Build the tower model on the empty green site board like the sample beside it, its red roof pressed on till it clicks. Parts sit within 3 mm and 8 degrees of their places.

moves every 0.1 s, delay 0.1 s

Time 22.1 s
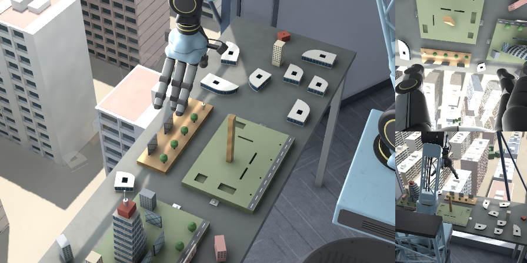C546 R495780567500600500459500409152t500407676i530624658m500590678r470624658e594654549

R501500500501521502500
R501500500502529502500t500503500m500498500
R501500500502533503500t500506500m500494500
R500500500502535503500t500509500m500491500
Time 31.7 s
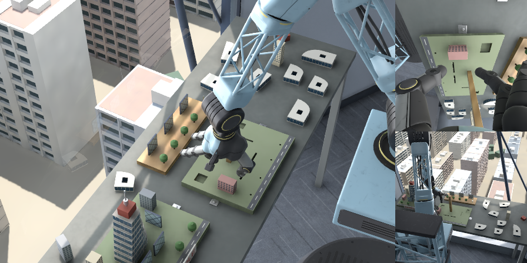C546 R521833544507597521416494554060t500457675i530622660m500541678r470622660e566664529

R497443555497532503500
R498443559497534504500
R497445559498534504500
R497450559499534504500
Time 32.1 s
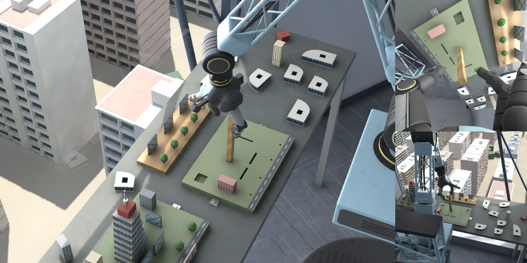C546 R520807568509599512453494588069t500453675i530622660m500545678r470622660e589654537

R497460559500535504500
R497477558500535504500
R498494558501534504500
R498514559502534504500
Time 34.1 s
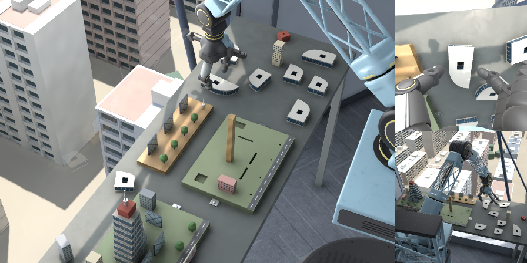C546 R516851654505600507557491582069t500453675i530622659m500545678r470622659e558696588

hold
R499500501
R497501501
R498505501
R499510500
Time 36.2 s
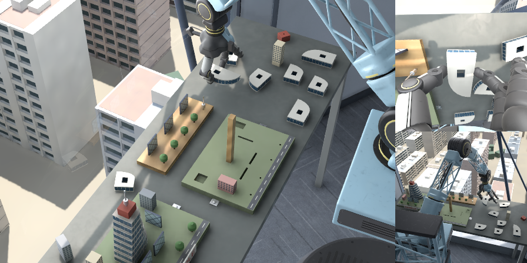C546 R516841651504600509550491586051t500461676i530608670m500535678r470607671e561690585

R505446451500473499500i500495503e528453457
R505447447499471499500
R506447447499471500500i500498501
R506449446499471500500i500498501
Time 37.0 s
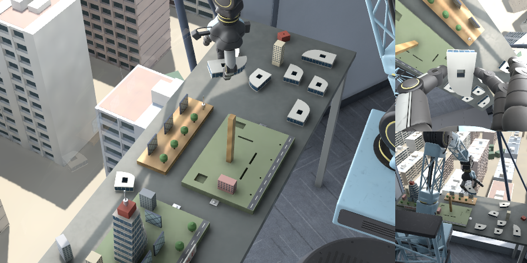C546 R520802609496599510473489596051t500461676i530602673m500536678r470608670e591657553

R506497444499469499500
R506500445499470500500i500496502
R506500445499470500500
R505500447499471500500
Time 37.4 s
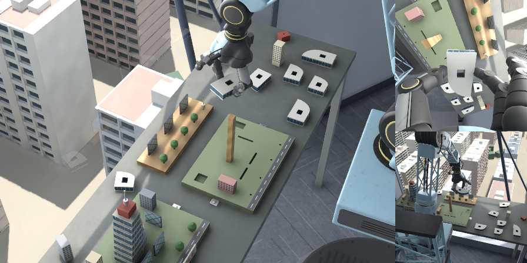C546 R523800587493599508435489576051t500461676i530598675m500536678r470608670e600651544

R505500450499472500500
R504505462499479500500
R502511475499486500500
R500514488
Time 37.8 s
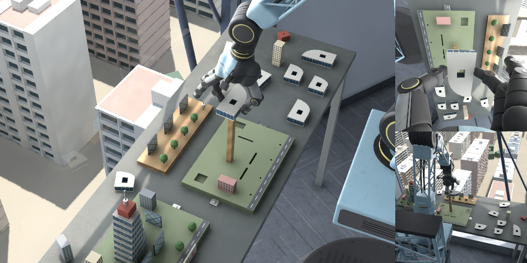C546 R525802568490599505413489547051t500461676i530596676m500536678r470608670e606649537

R500512496499498499500
R501507500
hold
hold
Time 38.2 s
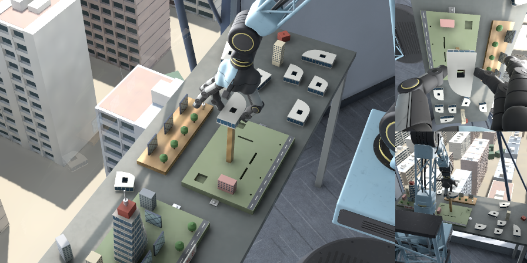C546 R525806567491599504412490546051t500461676i530596676m500536678r470608670e603650539

hold
R499500500
R498501500501501499500
R498503500501501498500
R499505499
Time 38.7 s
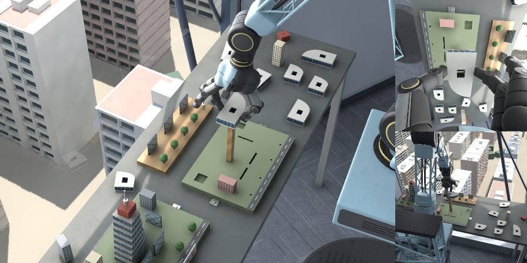C546 R525806567491600505412490546051t500461676i530596676m500536678r470608670e603650539

R499504500
R500503500
hold
hold
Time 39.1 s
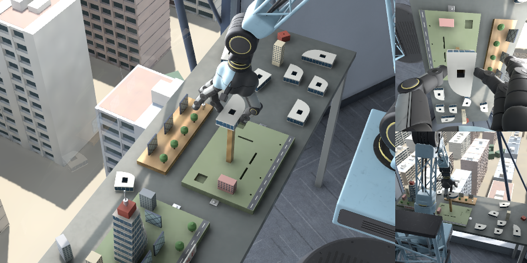C546 R524807567493600505412491547051t500461676i530596676m500536678r470608670e600651540

hold
R500502500
R500505500
R500513500501500500500
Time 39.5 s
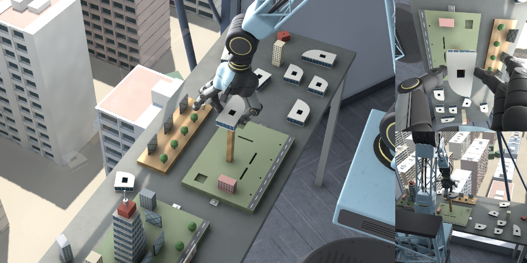C546 R524808567493600505412491547051t500461676i530596676m500536678r470608670e600651540

R500520500502500500500
R500525499505500497500e476509507
R500526498509500495500e471511503
R499525498512500493500e465512497
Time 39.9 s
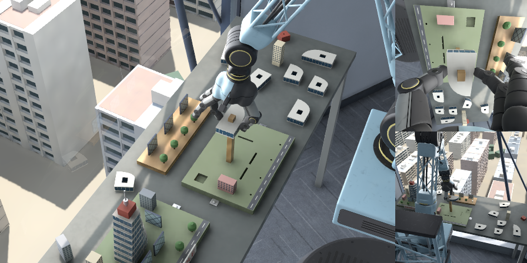C546 R524817566495599510412491546051t500461676i530596676m500535678r470608670e594653542

R499524497515500493500e461514492
R499524497517500492500e457517490
R499526497518500491500e452523491
R498527498518500490500e448527489
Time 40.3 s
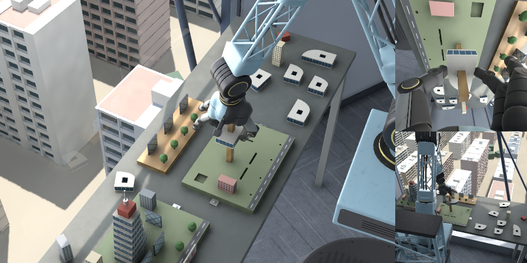C546 R524827566505595529411491545051t500461676i530596676m500536678r470608670e579659541

R498528498517499491500e447530484
R499527498513499494500e453528479
R500527499508499496500e463525481
R500526500
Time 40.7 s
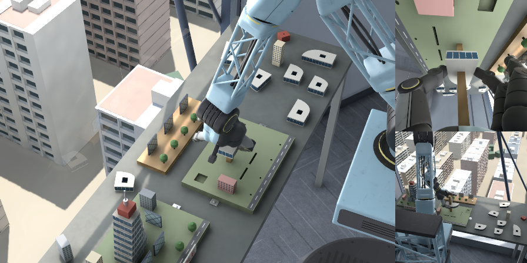C546 R524838565515587548410492543051t500461676i530596676m500536678r470608670e559670535

R500527500502500500500
R500526500
R500525500i500499500
R500519500t500503499m500495499
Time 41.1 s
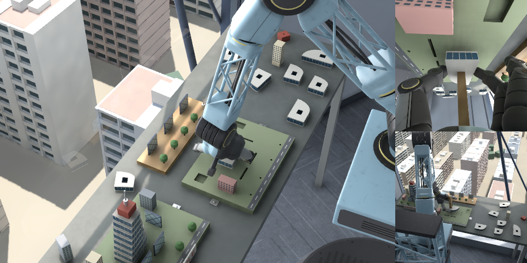C546 R524849565516585550410492543051t500461676i530596676m500536678r470608670e548679531

R500512500t500501500i500501500m500501500
R500506500t500499500i500501500
Rm500501500
Rt500499500
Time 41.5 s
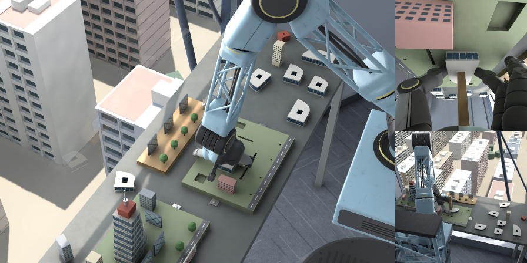C546 R524853565516585550410492543054t500461676i530597676m500537678r470608670e543683530

Rt500498500m500501500
Rt500493500i500503498m500506500r500502499
Rt500491500i500515491m500507500r500509493
Rt500490501i500517490m500505500r500507495
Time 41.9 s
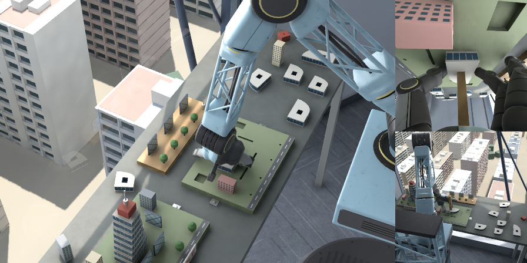C546 R524853565516585550410492543058t500459675i530598675m500540678r470610669e543683531

Rt500491501i500516490
R501498500t500492501i500514489r500512490
R501494500t500493501i500511491r500509492
R501480500t500497500r500508493
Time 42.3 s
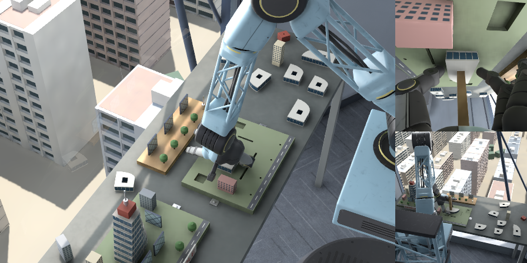C546 R524853565516585550410492543070t500451676i530618662m500544678r470618663e543683531

R500464500t500503500i500504497r500505496
R500450500t500504500r500503497e541465507
R500445500t500504500i500501499r500504496
R500444501
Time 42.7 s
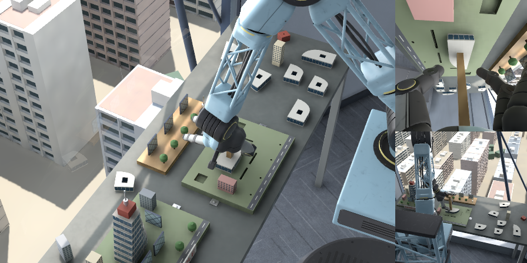C546 R524837565515585550410491542069t500452676i530624657m500544678r470622660e554673531

R500444501
R498443503498503500500
R495443508497506501500
R488450519494514503500t500501500m500498500
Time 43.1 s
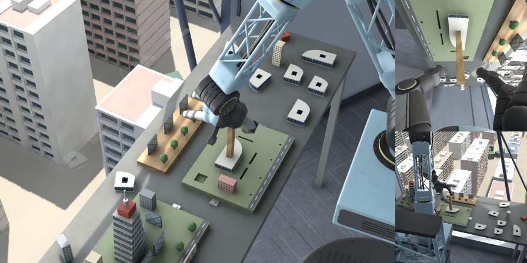C546 R523814566515586548411491544067t500453676i530625657m500544678r470625657e574660532

R482461530490522505500t500504499i500497503m500493499r500497503
R477476538488528508500t500502500i500500501m500499500r500501500
R477489541488530510500
R477497541489530512500i500501499r500501499
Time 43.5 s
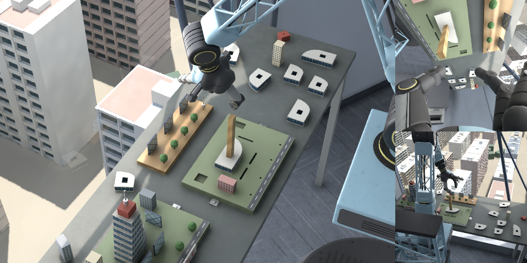C546 R516800578520593530430492571062t500455676i530624657m500540678r470625657e584656537

R477499541490530514500
R479505541492530515500
R479514540493530516500i500502498r500502498
R479529539495529517500e490514532
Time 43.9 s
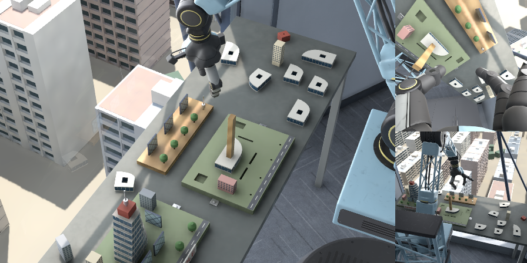C546 R507801593511599510467494594064t500455676i530623659m500542678r470623659e582659548

R479543539497529517500i500503497e486519534
R480553538499530518500e480523533
R479558536501530518500e476526530
R480556534503529517500
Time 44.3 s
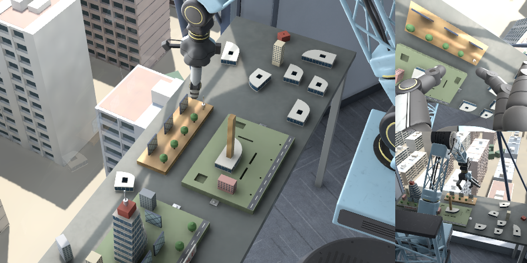C546 R497819609491599505510496599064t500455676i530622659m500542678r470623659e575667562

R482554532504527516500
R486542525505521513500
R491527515504513509500
R495512506503506505500
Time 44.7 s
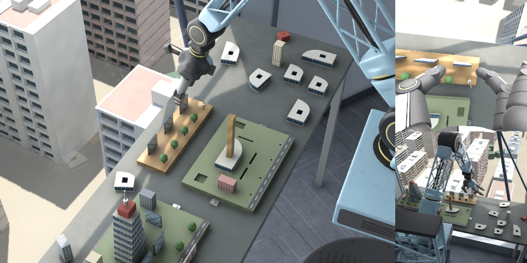C546 R490838622476596515543497590064t500455676i530622659m500542678r470623659e564678571

hold
hold
hold
hold
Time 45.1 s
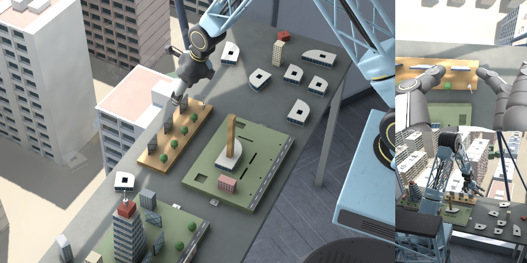C546 R489840623473595517546497589064t500455676i530622659m500542678r470623659e562680571

hold
R500501501500501500500
R501501501
R501504501500501500500
R500507500
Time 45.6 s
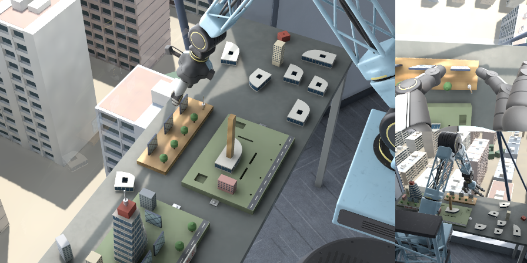C546 R489840623474595518547497588064t500455676i530622659m500542678r470623659e561680571

R500512500
R500516500
R500517500
R500516500t500502500i500502498m500498500r500502498
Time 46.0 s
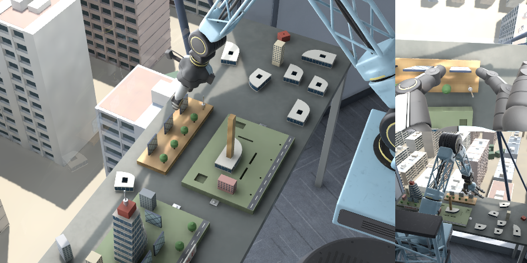C546 R489845623474595518547497588064t500455676i530622659m500542678r470623659e559683572

R500510500t500505500m500495500
R501506500t500509500m500492500
Rt500511500m500490500
Rt500501500m500499500
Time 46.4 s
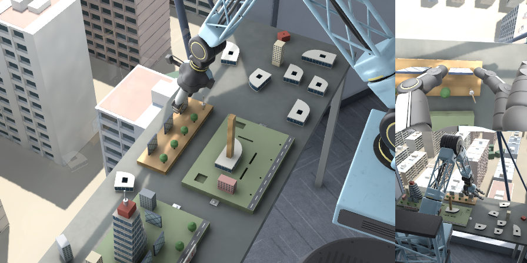C546 R489849623474595518547497588050t500462676i530621660m500535678r470622660e557686574

Rt500504499i500502498m500494499r500501499
Rt500506498i500498502m500490497r500498502
R500499500t500509498i500494505m500487497r500493505
R500495500i500492506r500492507
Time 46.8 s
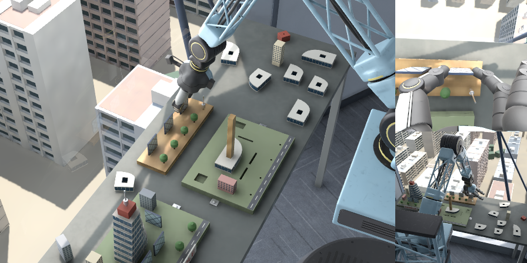C546 R489849623474595518547497588046t500464676i530620662m500533677r470620661e557686574

R501488499500499500500i500492506r500492506
R505474497500496500500i500493505r500496503
R510461493500491500500i500493504r500496503
R518454489500483500500
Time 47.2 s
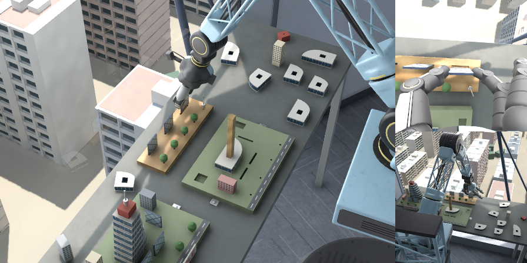C546 R491842622473595517544496590045t500464676i530610668m500533677r470611668e560682573

R525456484499477500500i500495503e550468501
R529466482499474500500i500493504e548473502
R529477479499472500500e544480505
R531486479499471500500e539486509
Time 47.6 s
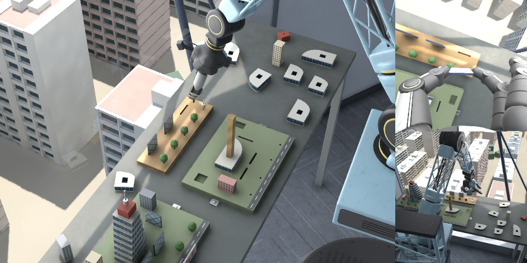C546 R500826615469595509514496599045t500464676i530603673m500533677r470608670e578670573

R531494480499471500500i500497501e532491510
R531498479499470500500e529494512
R532500478499469500500i500497501e531497515
R534501478499468500500i500496501e532499516
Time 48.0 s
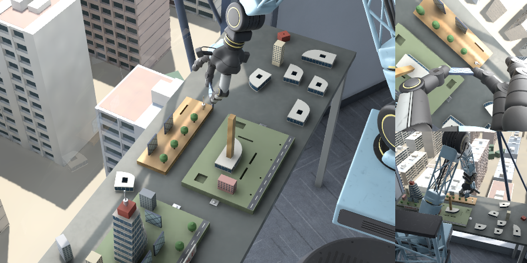C546 R513824607468595496473495596045t500464676i530598675m500533677r470608670e592665576

R535502477499468500500e530500516
R535503476499467500500e526501515
R534514476499467499500e519507520
R533527477499467499500e510515528
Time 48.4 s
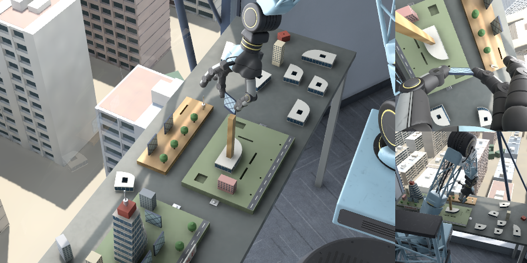C546 R527825597473595483434495575045t500464676i530594676m500533677r470608670e604664581

R527540481499474500500e499523534
R519544487499482500500e491527535
R511536492499490500500
R504522497
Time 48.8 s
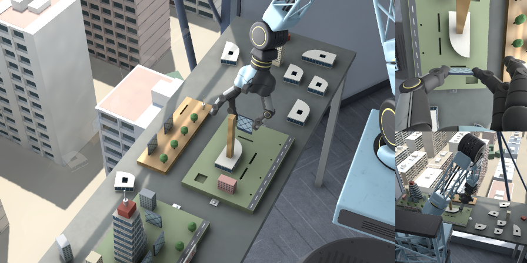C546 R537841590481595474413496549045t500464676i530594676m500533677r470608670e605672593

R501509499
R500503499501500499500
hold
hold
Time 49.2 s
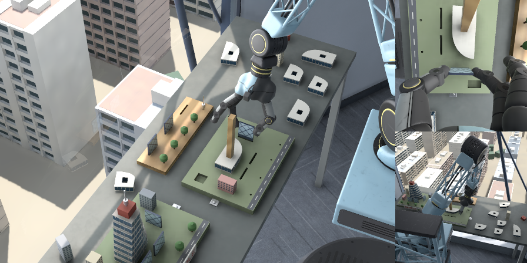C546 R538844590482595474412496547045t500464676i530594676m500533677r470608670e603677598

R500500501
R499502501500500499500
R499505500
R499507499
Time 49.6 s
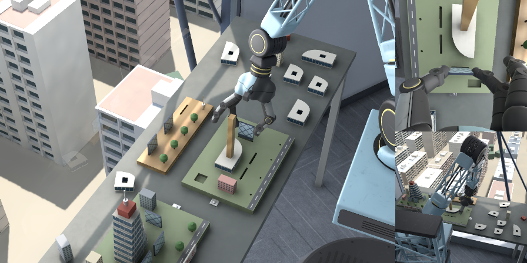C546 R538845590482595474412496547045t500464676i530594676m500533677r470608670e602676597

R501506500
R501504501
hold
hold
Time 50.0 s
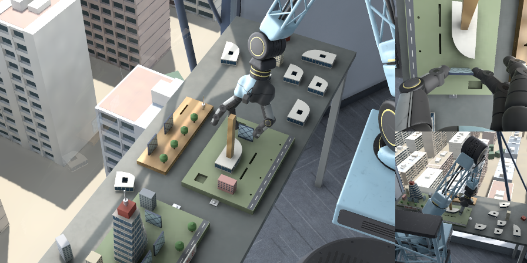C546 R538847590483595474412497547045t500464676i530594676m500533677r470608670e601678599

hold
R500501499
R500503500t500506499m500492499
R500504500t500502500m500497500
R500504500t500499500m500500499
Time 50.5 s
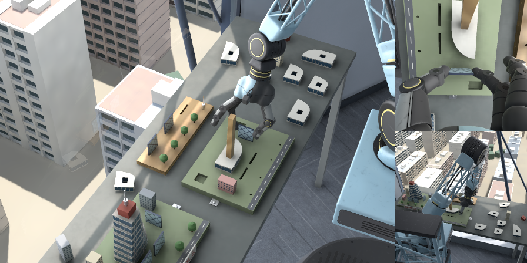C546 R538848590483595474412497547046t500464676i530594676m500533678r470608670e600679599

Rm500500499
Rt500499500m500501500
Rt500499500
Rt500497500i500502499m500503500r500501499
Rt500493500i500511495m500506500r500506496
Rt500495500i500520489r500511492
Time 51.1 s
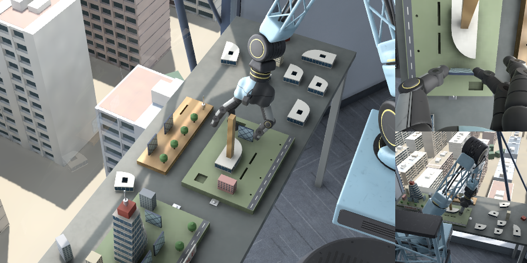C546 R538849590483595474412497547050t500462676i530594676m500535678r470608671e600679600

Rr500510493
Ri500515490
Ri500511492r500506495
Ri500510493r500506494
